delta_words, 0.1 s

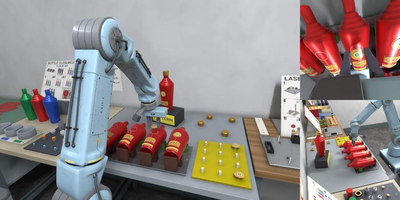R -25 380 728, 3 100 8, 93 0 -36, 31. Base. Camera 500, -3 34 94, 100 8 0

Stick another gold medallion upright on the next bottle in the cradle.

R left 2 down 12 near 5 tipaway 0 close 10
